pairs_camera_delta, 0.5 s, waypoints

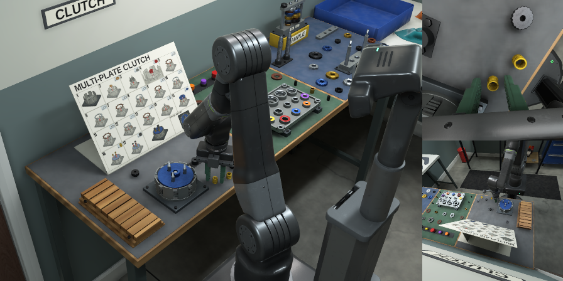R 13 115 1572, -2 79 62, 98 15 -16, 33. Base. Camera 1945, 2 -79 -62

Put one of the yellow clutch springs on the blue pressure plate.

position x=-1 y=-16 z=-13 rotation rx=+0.1 ry=-0.1 rz=-0.1 grip=-33 | base forward=+0 left=+0 turn_left=+0.0
